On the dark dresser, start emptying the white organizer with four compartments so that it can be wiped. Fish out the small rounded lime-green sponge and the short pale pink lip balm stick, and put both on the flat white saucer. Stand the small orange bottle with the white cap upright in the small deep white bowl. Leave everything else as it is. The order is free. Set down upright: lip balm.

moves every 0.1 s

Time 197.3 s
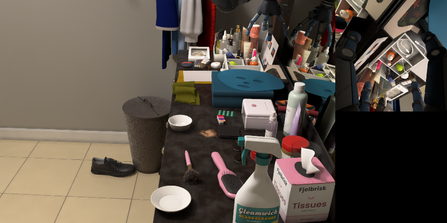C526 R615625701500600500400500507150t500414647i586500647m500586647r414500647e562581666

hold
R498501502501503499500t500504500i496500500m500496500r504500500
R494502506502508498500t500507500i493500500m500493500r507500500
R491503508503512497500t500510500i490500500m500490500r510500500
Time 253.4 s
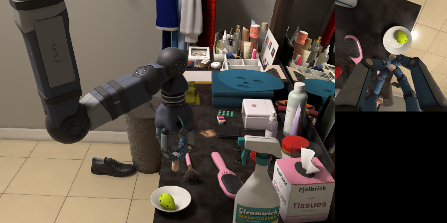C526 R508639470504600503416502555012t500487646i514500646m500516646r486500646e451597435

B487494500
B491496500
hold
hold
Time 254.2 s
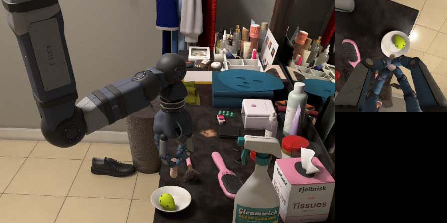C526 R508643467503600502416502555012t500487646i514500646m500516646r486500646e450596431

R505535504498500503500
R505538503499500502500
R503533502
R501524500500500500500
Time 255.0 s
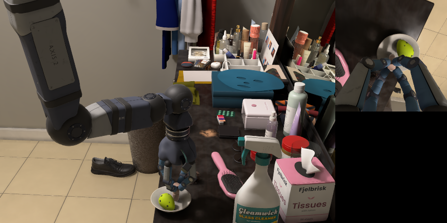C526 R509662468500600500416500555012t500487646i514500646m500516646r486500646e452596432

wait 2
Rt500505498i491501496m500490496r509500496
Rt500502500i497500499m500497499r503500499
Rt500499500i501500500m500501500r499500500
hold
Rt500499499m500501499
Ri501500500r499500500
Rt500497500i503500500m500503500r497500500
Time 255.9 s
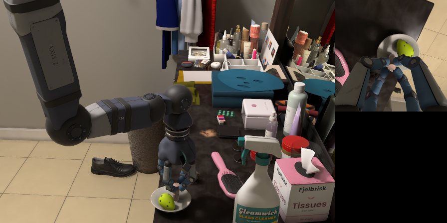C526 R509662468500600500416500555016t500485646i516500646m500518646r484500646e452596432

Rt500493500i507500500m500506500r493500500
Rt500493500m500506501
hold
R500498500m500501500
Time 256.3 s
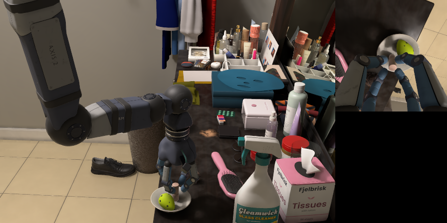C526 R509662468500600500416500555029t500478646i522500646m500523646r478500646e452596432

R500491500t500495500i504500500m500504500r496500500
R500484500t500492500i507500500m500507500r493500500
R500478500t500490500i510500500m500510500r490500500
R500473500t500489500i512500500m500512500r488500500
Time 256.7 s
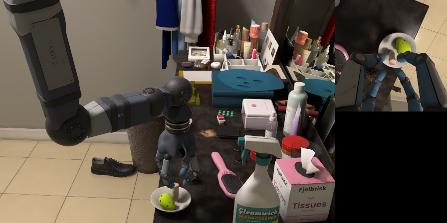C526 R509655468500600500416500555042t500471646i528500646m500529646r472500646e452596432

R500467500501500498500t500491500i510500500r490500500
R500465500502500497500
R499471500502500497500
R500478500502500497500
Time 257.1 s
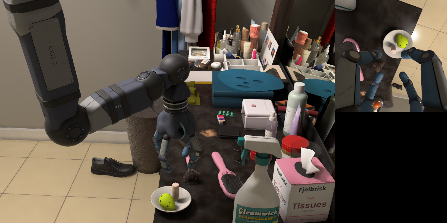C526 R509641468504600503416502555060t500462646i538500646m500538646r462500646e452596432

R499489500501500498500
R500497500
hold
hold
hold
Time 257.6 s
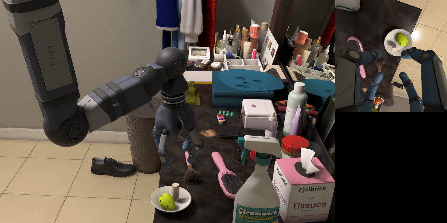C526 R509638468506600504416503555060t500462646i538500646m500538646r462500646e451596432

hold
R501500501
hold
hold
hold
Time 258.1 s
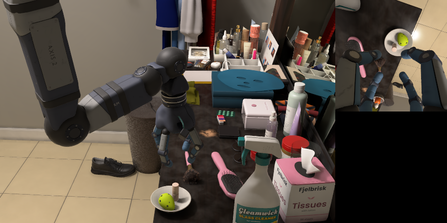C526 R509638468506600504416503555060t500462646i538500646m500538646r462500646e452596432

hold
hold
hold
hold
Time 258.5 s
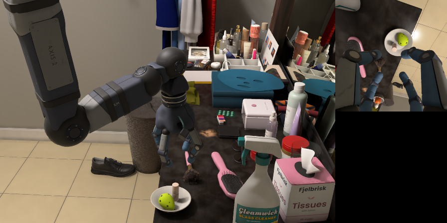C526 R509638468506600504416503555060t500462646i538500646m500538646r462500646e451596432

hold
hold
hold
hold
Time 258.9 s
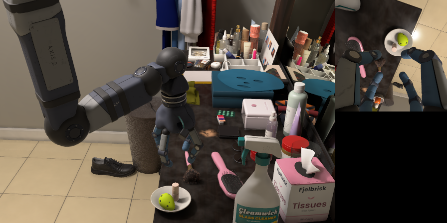C526 R509638468506600504416503555060t500462646i538500646m500538646r462500646e451596432

done
